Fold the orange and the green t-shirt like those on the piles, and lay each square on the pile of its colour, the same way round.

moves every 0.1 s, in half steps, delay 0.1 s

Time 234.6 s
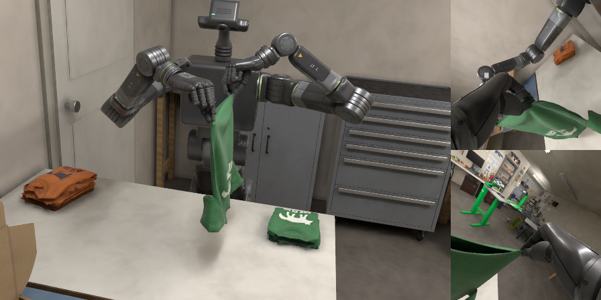C522 R495587534540587472571451449000t511545625i517552626m507545563r490543556l478541551e423608605 L510587593474591469596526494000t513460625i524453625m506450626r490457556l478458551e610591603

R442504517502500502500 L448502518
R442504517 L448502518502502500500e461482477
R444502519502498502500 L448502518
R444502519 L448504518500502500500
R444502519 L448502518500502502500
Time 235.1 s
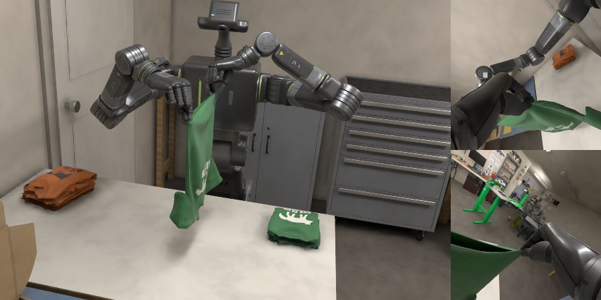C522 R480589538539588473572452449000t511545625i517552626m507545563r490543556l478541551e413611609 L496589597474592471596525492000t513460625i524453625m506450626r490457556l478458551e599587596

R444504517 L450504518
R444502517500498502500e464500522 L450502518502502500500
R444502517 L450502518
R444504517502500502500 L448502516500502500500
R444504519 L448504518500502502500
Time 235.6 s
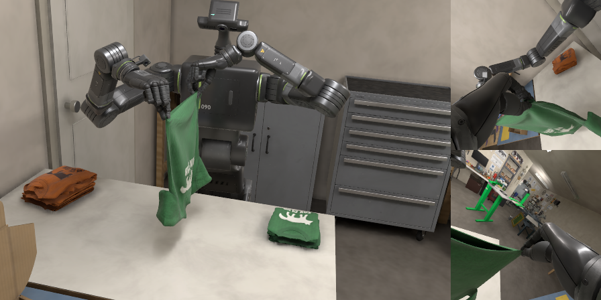C522 R465590542538588473573453450000t511545625i517552626m507545563r490543556l478541551e404612615 L482590601473592472596525491000t513460625i524453625m506450626r490457556l478458551e586583591

R446502519502498502500 L450504518502502502500
R446502517 L452504518
R446504517 L452502518500502500500
R444504517 L452502518502502500500
R444502519500498502500 L450502518
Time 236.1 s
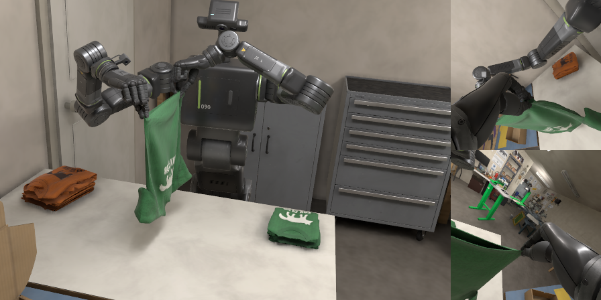C522 R450591546538589475574454450000t511545625i517552626m507545563r490543556l478541551e397614620 L469591605473593474596525490000t513460625i524453625m506450626r490457556l478458551e573581588

R446502517 L452502518
R448502516502500502500 L452504518500502500500
R448504516502500502500 L452504516
R448502518 L452504516502502502500
R448502518500498502500 L452502518502502502500
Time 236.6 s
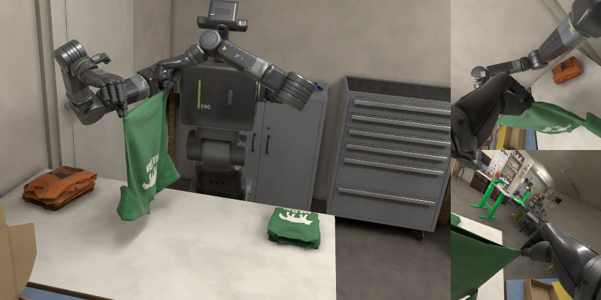C522 R435593550537590476574456450000t511545625i517552626m506545563r490543556l478541551e391614626 L455593609473593475596525489000t513460625i524453625m506450626r490457556l478458551e559579587

R448502518 L452502518
R446502517502500502500i507467480 L452502518500502500500e453488508
R448502516502500502500i506469481 L454502518
R452500516 L458500517502502502500
R459502513500498502500 L463502514502502502500
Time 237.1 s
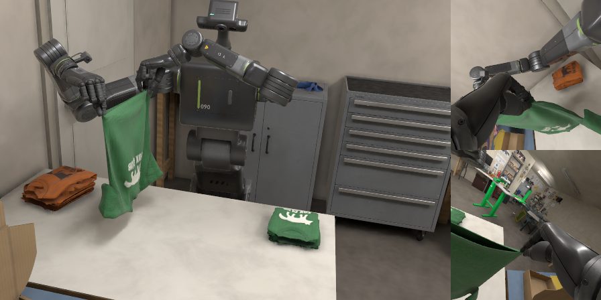C522 R420594554537590477575457450000t508547624i518548625m506546562r490543556l478541551e387613631 L441594613473593477596525487000t513460625i524453625m506450626r490457556l478458551e546577589

R471500512 L475502509e475494507
R481498508 L483500508e485484508
Le493488505
hold
R502498502
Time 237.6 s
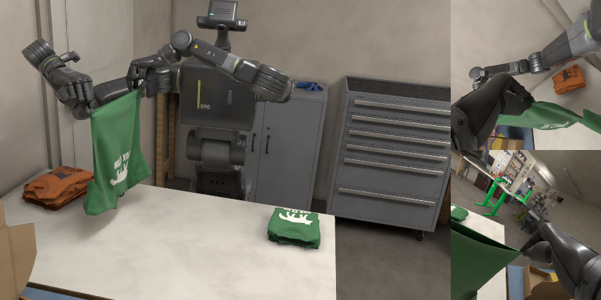C522 R413595557536590477576457451000t508547624i518548625m506546562r490543556l478541551e385612633 L434594615472593478596526487000t513460625i524453625m506450626r490457556l478458551e540575590

hold
L502498502
hold
hold
hold
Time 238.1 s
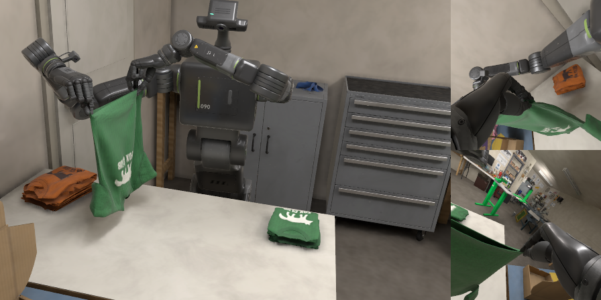C522 R412595556536590477576457451000t508547624i518548625m506546562r490543556l478541551e385612633 L434595615472593478596526487000t513460625i524453625m506450626r490457556l478458551e540575590

hold
hold
hold
hold
hold
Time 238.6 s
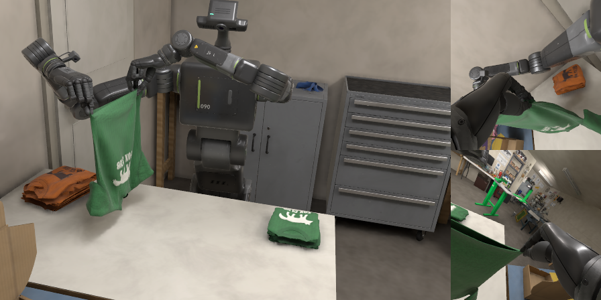C522 R412595556536590477576457451000t508547624i518548625m506546562r490543556l478541551e385612633 L434595615472593478596526487000t513460625i524453625m506450626r490457556l478458551e540575590

R506496501 L506498501
hold
R506498501 L506498501
L504496502500502500500
hold
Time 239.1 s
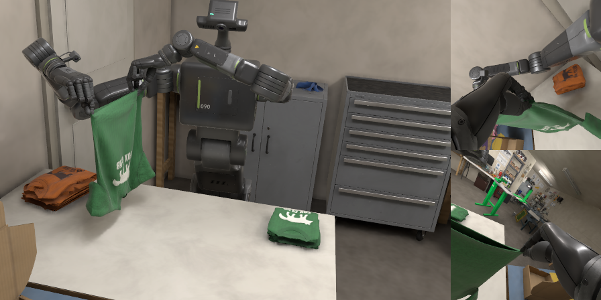C522 R413595556536590477576457451000t508547624i518548625m506546562r490543556l478541551e385612633 L435595615472593478596526487000t513460625i524453625m506450626r490457556l478458551e541575590

L502498504
hold
hold
hold
hold
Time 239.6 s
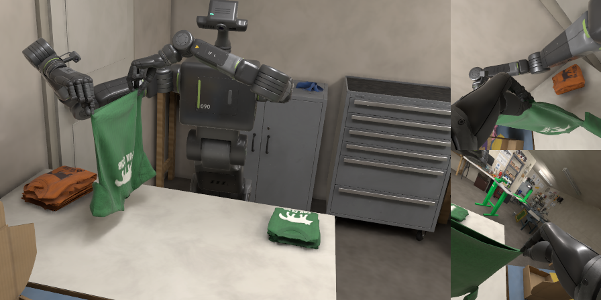C522 R413595556536590477576457451000t508547624i518548625m506546562r490543556l478541551e385612633 L435595615472593478596526486000t513460625i524453625m506450626r490457556l478458551e541575590

hold
hold
hold
hold
hold
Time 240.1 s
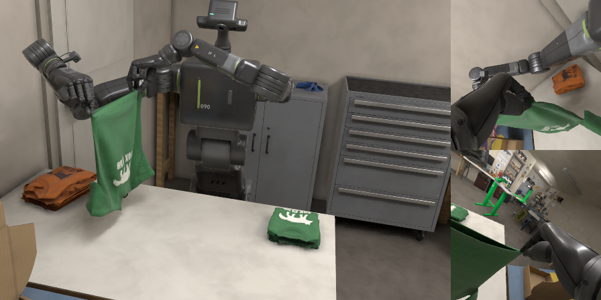C522 R413595556536590477576457451000t508547624i518548625m506546562r490543556l478541551e385612633 L435595615472593478596526486000t513460625i524453625m506450626r490457556l478458551e541575590

hold
hold
hold
hold
hold
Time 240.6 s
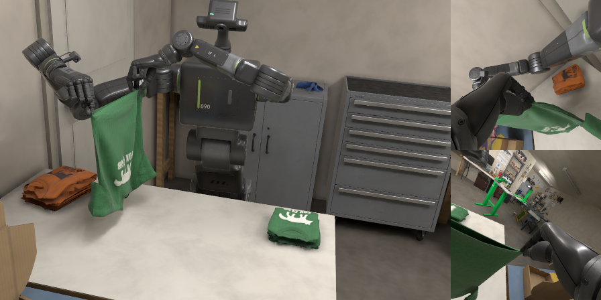C522 R413595556536590477576457451000t508547624i518548625m506546562r490543556l478541551e385612633 L435595615472593478596526486000t513460625i524453625m506450626r490457556l478458551e541575590

hold
hold
hold
hold
R510506501 L512506499500504500500
R520516498500502502500 L522518495500508500500
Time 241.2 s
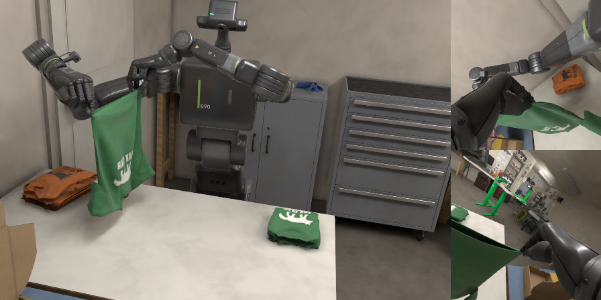C522 R413595556536590477576457451000t508547624i518548625m506546562r490543556l478541551e385612633 L435595615472593478596526486000t513460625i524453625m506450626r490457556l478458551e541575590

R531526492500502504500 L531530492500512500500
R539532487 L539538489500516502500
R547540486500500504500 L547544486502514502500
R551544486502502504500 L551546486502508502500
R553542486 L553544486502504502500
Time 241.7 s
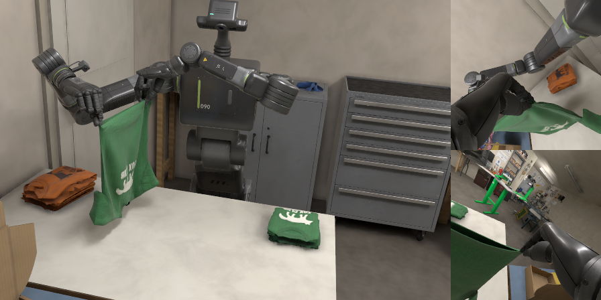C522 R420603554534591478577460450000t508547624i518548625m506546562r490543556l478541551e386617633 L443603613469593481593526476000t513460625i524453625m506450626r490457556l478458551e550585586

R552540484502504502500 L553542486502502502500
R554540483502504504500 L554542483504500502500
R554542483e513518494 L554542481504500502500e563534502
R554542483500502504500 L554540481
R554540483500504504500 L554540481502502502500
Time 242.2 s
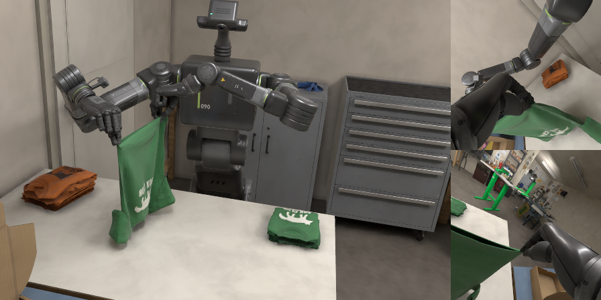C522 R434615549531593479576463447000t508547624i518548625m506546562r490543556l478541551e390624631 L456615608467593485593529476000t513460625i524453625m506450626r490457556l478458551e566596585

R554540483 L554542483504502502500
R554542481502502502500 L554542483
R554542481502504504500 L554542483504500502500
R552544484 L552544484
R553542486500504504500 L552544484504502503500
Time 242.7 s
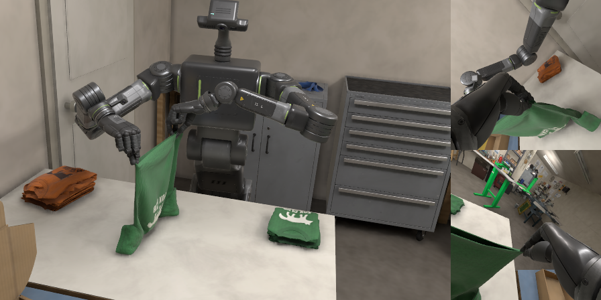C522 R447626544528594480576466444000t508547624i518548625m506546562r490543556l478541551e396629628 L470626603466593487592531476000t513460625i524453625m506450626r490457556l478458551e583606589

R553544486502504504500 L550544484504502503500
R551544486502504504500 L552546484504502503500
R550546484502506504500 L551546486502502504500
R550544484 L550546484502500504500
R551544486502504502500 L550546484504500503500
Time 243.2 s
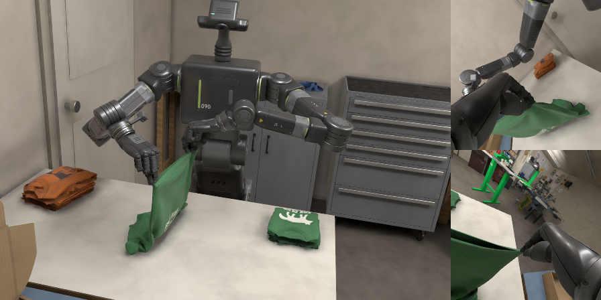C522 R459637540524595481575469441000t508547624i518548624m506546562r490543556l478541551e403634625 L482637599463592491591534476000t513460625i524453625m506450626r490457556l478458551e599615597

R549546486502504504500 L550546484
R548546484502506504500 L549546486504502502500
R549546486502506504500 L547546486504502503500
R549546486502504504500 L548548484
R549546486500504504500 L549548486502502504500
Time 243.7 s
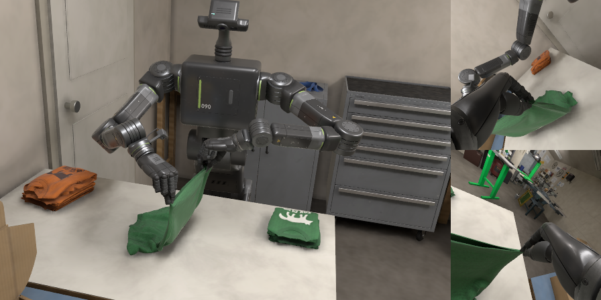C522 R473651535520596483573473437000t508547624i518548624m506546562r490543556l478541551e412638621 L496651594460591495589538476000t513460625i524453625m506450626r490457556l478458551e610621608

R547546486500504504500 L549548486502502504500
R547548486502506502500 L547548486504502503500e526512533
R547546486502506502500 L546548484504502503500
R547548486500508502500 L546548484504502503500
R547548486500508502500 L547550486
